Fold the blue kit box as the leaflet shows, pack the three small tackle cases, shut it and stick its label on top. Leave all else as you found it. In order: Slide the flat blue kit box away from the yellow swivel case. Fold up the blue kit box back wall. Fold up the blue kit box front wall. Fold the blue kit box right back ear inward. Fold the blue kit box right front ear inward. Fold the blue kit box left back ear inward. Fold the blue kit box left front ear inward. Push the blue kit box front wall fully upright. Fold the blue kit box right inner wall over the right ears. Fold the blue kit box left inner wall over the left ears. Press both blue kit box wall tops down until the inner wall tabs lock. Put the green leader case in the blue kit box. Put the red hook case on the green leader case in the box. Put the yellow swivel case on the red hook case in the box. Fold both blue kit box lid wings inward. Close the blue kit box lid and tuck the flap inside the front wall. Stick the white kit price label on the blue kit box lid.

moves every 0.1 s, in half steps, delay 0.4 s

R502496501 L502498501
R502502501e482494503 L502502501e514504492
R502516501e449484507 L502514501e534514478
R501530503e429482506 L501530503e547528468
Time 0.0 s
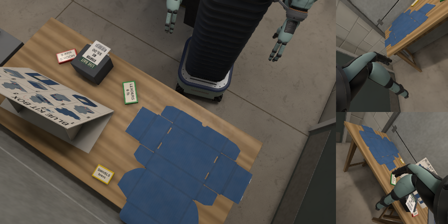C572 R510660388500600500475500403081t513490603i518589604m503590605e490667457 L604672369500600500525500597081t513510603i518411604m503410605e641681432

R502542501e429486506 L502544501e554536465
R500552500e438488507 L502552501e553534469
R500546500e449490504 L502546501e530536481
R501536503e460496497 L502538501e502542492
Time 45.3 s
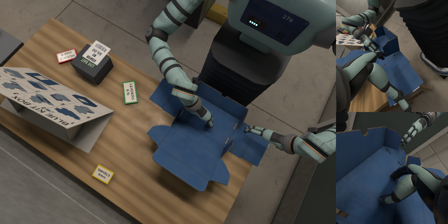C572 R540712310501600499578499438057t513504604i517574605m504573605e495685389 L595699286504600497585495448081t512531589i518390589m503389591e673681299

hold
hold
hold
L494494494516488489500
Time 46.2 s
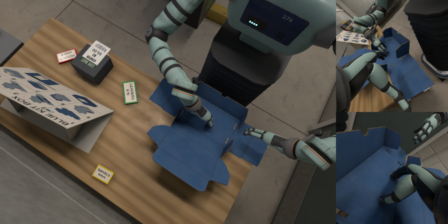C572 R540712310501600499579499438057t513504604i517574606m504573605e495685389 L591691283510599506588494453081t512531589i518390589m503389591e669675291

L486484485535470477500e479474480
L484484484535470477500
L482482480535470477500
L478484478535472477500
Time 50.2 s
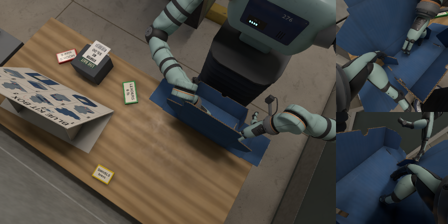C572 R540712310501600499578499438057t513504604i517574605m503573605e495685389 L575697300490589544573477564081t513531589i518390590m502390591e669665285

R530432536508498495500
R543446553512498491500 Lm503498499
R549462562513498489500
R553476564513498489500
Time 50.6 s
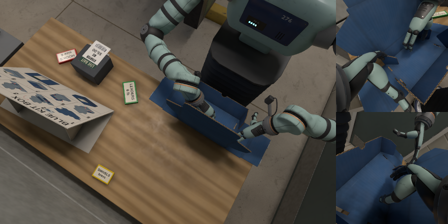C572 R542699313500600501578500438058t512504604i518574606m503575605e490679386 L574697299490589544573477564081t513531589i518390590m503390591e669665285

R557490569513498489500e502510508
R557504569512498491500e509522512
R546520555 Li492506503
R533532538
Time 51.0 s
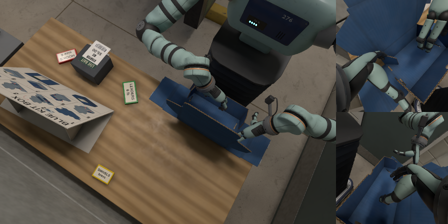C572 R551690324506600508579500439058t512504604i518575606m504575605e487675386 L574697299490589544573477564081t513531589i518390589m503390591e669665285

R518546520497500501500 Lm503498499
R502552504492500505500
R490532489492500505500 Li492505503
R485508479495500504500e506506501 L500510500503498495500m504498498
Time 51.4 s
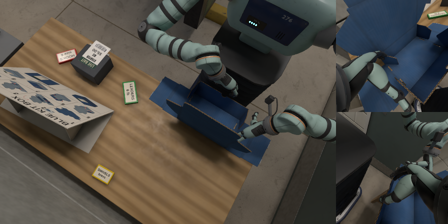C572 R563694339510598514580500439058t512504604i518575606m503575605e489680390 L574697299490589544573477564081t513531589i518390590m503390591e669665285

R483498474495500504500 L496516507496486500500e494524510
R483496474495500504500 L494522515489472503500e490540520
R485496475495500504500 L490524517488466504500
R487494476495502504500 L488526516487468506500m502498499
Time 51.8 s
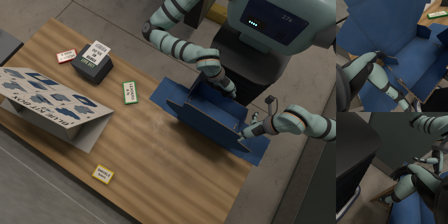C572 R562701337507599510580500440058t512504604i518575606m504575605e492685394 L574697299489589544573477565081t513531589i518390589m503390591e669665285

R490496485m499500500 L495530509483480509500
R496498495 L501532503480494509500i492507504m501498500
L502528501487500506500m500499500
R501498498500500500500 L502520501495498501500i492509505m500499500
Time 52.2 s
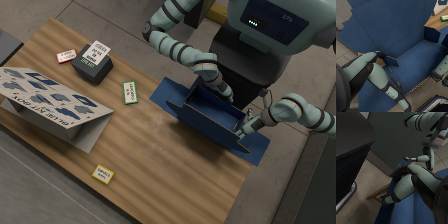C572 R558701331504600506580500439058t512504604i518575606m504574605e492683391 L571699302473592528558492581081t512531589i518389589m505389590e668675291

L500516500501496498500m500499500
Li493510506
Rm499502499 Lm500499500
Li493510506
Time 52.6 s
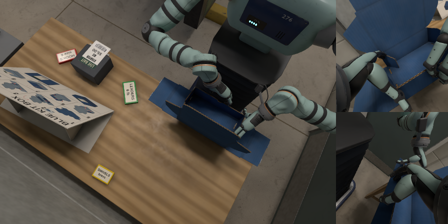C572 R558701331504600505580500439058t512504604i518575606m504574605e492683391 L571703303464592514555509583081t513531589i517388588m505388590e671681297

R496498502t500504500i500499500m500498500 Li493511507
R476502525t500509500i500493499m500492500 Li494511507m500499500
R451506547498500499500t500513500i500490499m500488500 Lm499500500
R431506561490502494500t500512500i500489500m500488500e475504620 L501512498t500500501i494512508
R420504564480504486500t500503500i500494500m500496500e490506657
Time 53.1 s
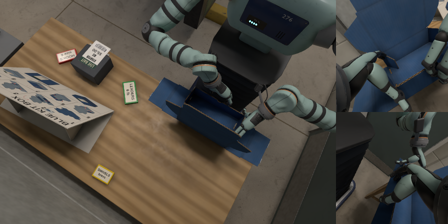C572 R557701331504600505580500439057t512505604i518575606m503574605e491683392 L571703303463592514555509583081t513531589i517388588m504389591e671681297

R417504565477504484500t501506499i500495500m500498500e505494668
R418506563474506482500t500499500i500498500m500498500e523484665 Li494511506
R424508562471514474500t500503500i500496500m500496500e551490663 Lt499500500m501500500
R427508559468522467500t500500501i500499500m500499500e581498649
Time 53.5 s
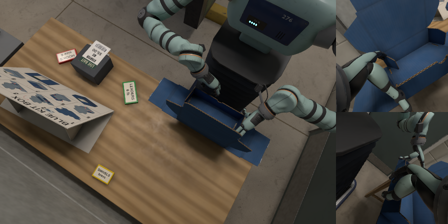C572 R544702343510599497578490438033t512517604i518563605m503562605e487683417 L571703303463592514555510583081t513531589i517389590m503389591e671681297

R428510555467526466500t501513497i499492498m500497499e598506621
R429516553465526465500t500501500i500499500m500499500e605516586 L500514496506500494500t500500499
R428534546461524468500t500505499i500497500m500498500e602532547 Li495508504
R427552536458522468500t501511497i500493499m500495499e588544508
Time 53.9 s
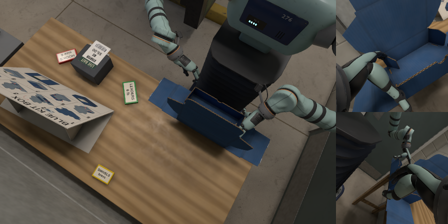C572 R529703355525594477570466437029t513518604i518560605m503559605e493681444 L571703303463592513555510583081t512531589i517391591m503390591e671681297

R428562531456520469500t500500501i500501500m500500501 Lm502499499
R431564529455520471500t499495502i500503501m500501501e547552456 Li495507504
R450570514465516477500e532554438 Li495506503m502498499
R472574497479510485500e527554423
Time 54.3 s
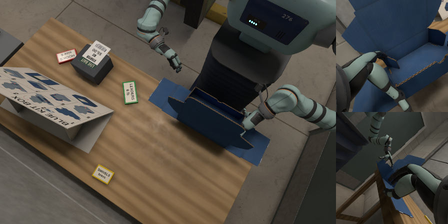C572 R514708366540574446545433441020t513524604i518556605m503558605e515685464 L571703303463592513555510583081t513531589i517392591m503390591e671681297

R498564473t500498500e522544427 Li494506503
R520550454499500497500
R535526442 Li494506504
R540506437
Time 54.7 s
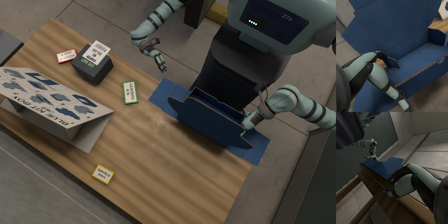C572 R500724370543545422522411461023t512522605i518558605m503557605e527699451 L571703303463592514555510583081t513531588i518391590m503390591e671681297

R527498458 Li494506504
R509498485 Lt499499501
hold
hold
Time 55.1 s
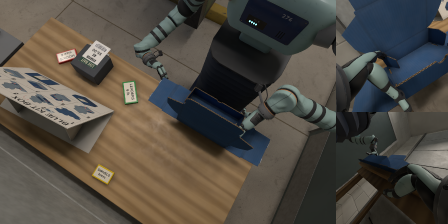C572 R506731360544543421521410462024t512521605i518558605m503557605e530703442 L571703303463592514555510583081t513531588i518390589m503389590e671681297

R496466502509500505500
R493432503519500511500 Lt499500500
R494422499522496513500 Li494508505m501500501
R495422492521492512500 Lm501501501
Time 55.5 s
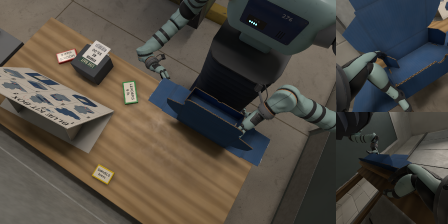C572 R508731357544544422521410462024t512521605i518558605m503557605e532704440 L571703303463592514555510583081t513531589i518389589m503388590e671681297

R499424483519488511500
R502428473516484512500
R506432466513480510500
R512436461510478506500m500501500 Li495509506
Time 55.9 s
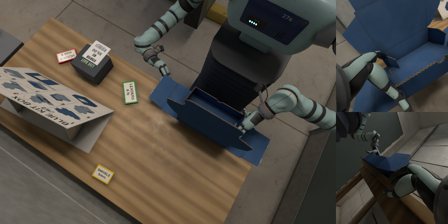C572 R506716357541560431531420449024t512521605i518558605m503557605e528700448 L571703303463592514555510583081t513531589i518389589m503389591e671681297

R519440456509476505500
R524448452504476505500 Li495510506
R528454449502478504500m500502500
R533458448502478504500
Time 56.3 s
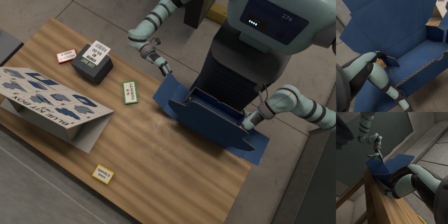C572 R508701351545570445544428446024t512521605i518558605m503557605e513695447 L571703303463592513555510583081t513531589i517389589m503390591e671681297

R537466445502478504500 Li496510506m501499499
R539474446503480502500
R536484459502488501500m500501500
R534494471e507512469
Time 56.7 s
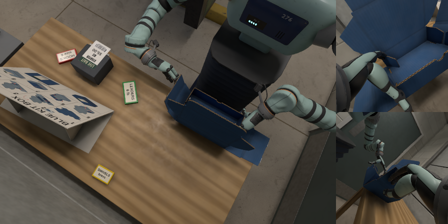C572 R514691341552573456556432453024t512521605i518558605m503557605e500692435 L571703303463592513555510583081t513531589i517390589m504390592e671681297

R529502478502500504500e509510477 Lm500498499
R526506480507500511500e499502478 Lt498500500
R522510478512500519500
R520514479516502524500m500499500
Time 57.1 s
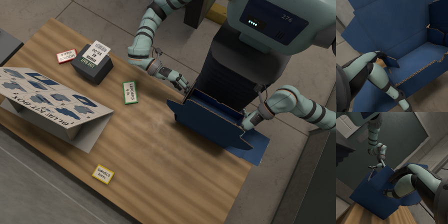C572 R522688332555574462561433458024t512521605i518558605m504558605e496692423 L571703303463592514555510583081t513531589i518390590m504390591e671681297

R516512481517500526500
R511508486519500527500i500502500 Lm500498499
R507506488520500528500 Li494509505
R507506488519500530500 Lt500500499
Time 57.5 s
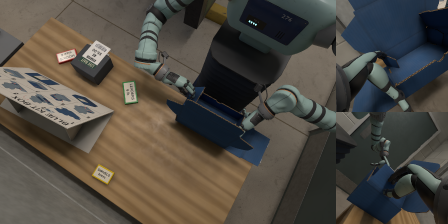C572 R526691328545584469569445452024t512521605i518557605m504558605e494690418 L571703303463592514555510583081t512531589i518390590m504390591e671681297

R506508490518500529500
R503508490519500527500i500501501
R503508490519502527500
R501512491519502527500 Lt500500501
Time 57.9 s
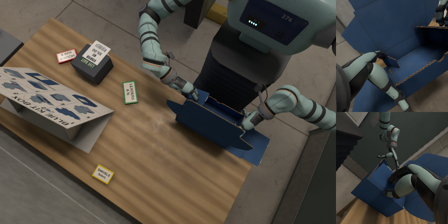C572 R528693326526595482579469446024t512521605i518558605m504558605e486683411 L571703303463592514555510583081t512531589i518390590m504389591e671681297

R497518493512498519500 Lt501500501
R494526494507494509500e507506488 Lt500500501i494509506
R493532496504494505500i500499500
R493534496 Lm500499500
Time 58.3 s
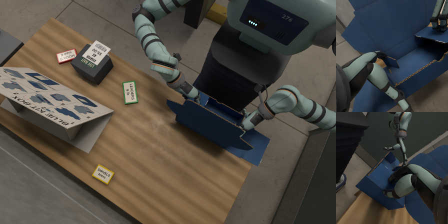C572 R528695325507600495582491443024t512521605i518559606m504558605e482677404 L571703303463592514555510583081t513531588i518390590m503389591e671681297

R494536494m500500501
R496536495 Lt499500500i494509505
R496536495i500499499
R496532495
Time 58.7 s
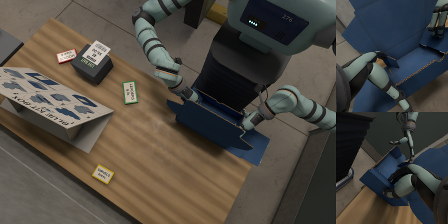C572 R526701324500600500584500446025t513521605i518558606m504558605e483676400 L571703303463592514555510583081t513531589i518390590m503389590e671681297

R497520498 Lt498499500
Ri499499500 Lt500499500
Rm499499500
Rm499498500 Lt500500499
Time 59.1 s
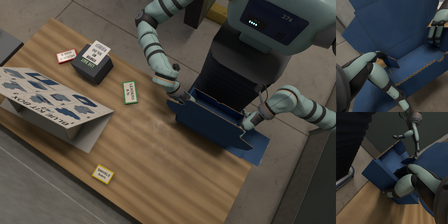C572 R525709323500600500584500446025t513521605i518558605m504559606e485679401 L571703303463592514555510583081t512531589i518390590m503389591e671681297

Rt500504500i501500500m500499500
Rt500506500
R497500501 Lt500499500m501500500
R495500501t500501500i500499500m500498500 Lt501500500
R496500502t501511496i499492498m500494498
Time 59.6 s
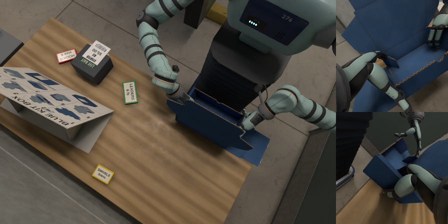C572 R525710323500600500584500446024t513522605i517558605m503558606e486681402 L571703303463592513555510583081t513531588i518390590m503389591e671681297

Rt502522491i499485495m500491496
Rt503527487i499481493m501489495 Lt500500501
Ri499485494m501492497
Ri499488496m500494499 Lt499499501
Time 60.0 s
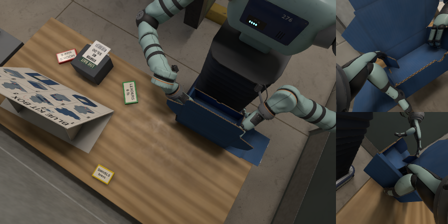C572 R524711323500600500584500446020t513526605i518558605m503558606e486680402 L571703303463592513555510583081t514531588i518390590m503389591e671681297

Li494509505
Rt503521490i500486495m500493498 Lm502500499
Rt503522489
Rt503523489i500485494m500492497 Lt499500500i495509505
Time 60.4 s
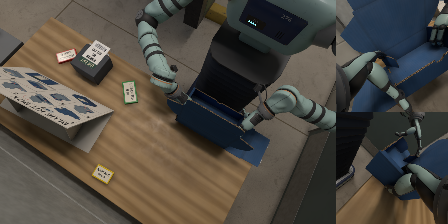C572 R524711323500600500584500446004t513534602i517550603m504551603e486681402 L571703302463592513555510583081t514531589i517390589m503389591e671681297

hold
Lm501499500
Li495509506
hold
R501496498501500503500 L503506499507500492500i498508506m501502503
R503498499507500511500 L505488496514504488500i500511508m500508507
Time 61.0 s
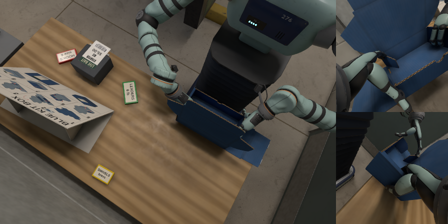C572 R524711323500600500584500446004t513533603i518549604m503550604e486681402 L571703303463592514555510583081t513531589i517389589m504390590e671681297

R504502498512500519500 L508468491520510482500i500513510m500512509
R504504498513500524500 L513466487512522479500i501513509m500512508
R505506499513500524500t503525488e501486463 L519472483502534485500i501513508m500512507
R504508500514500523500 L523478481497538489500i500512507m500512506
R502510501514500523500t503526486m501495498 L524480479494540490500i500511505m500511504
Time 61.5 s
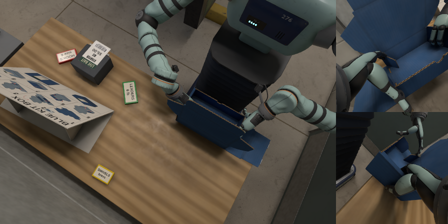C572 R524711323495600503584506446004t513533603i518549604m503550604e485678399 L571701302468593519557503582081t513531589i517393593m504394595e669677293

R499510502510500515500 L522484478492540490500i500512503m500511502
R499510502 L521486477492540490500i500510501m500510500
L522486478493540491500i500510500m500513500
Rt502525487 L523486477493538491500i500512500m500513500
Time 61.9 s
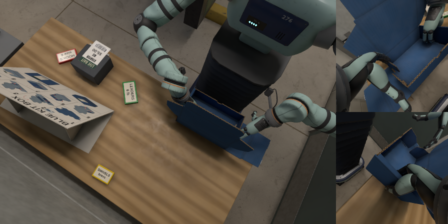C572 R524711323480597512582524448004t513532604i518548603m503549603e484675393 L576696299482595525573495569081t513531589i518407602m504408603e672667288

L523492477491538495500i500512500m500512500
L523496477488538500500i500512500m500512500
L524502475486536508500i500512500m500512500
L526506476486536512500t500495504i500503500m500501500
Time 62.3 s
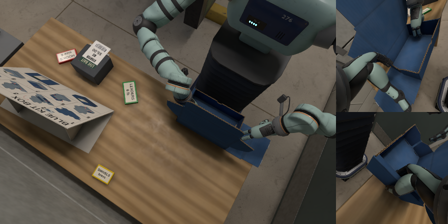C572 R524711323475596515581529448004t513533603i518549604m504550603e484674390 L581693294497597523590493543081t512531589i518422605m504421605e677657285

L529506475486536515500t500485510i500509498m500502499e534508525
L530506474486536515500t500496504i500504500m500504500
L529508475485536514500t500495503m500504500
Rt503525487m500493498 L528506480486534515500t500493504m500503501
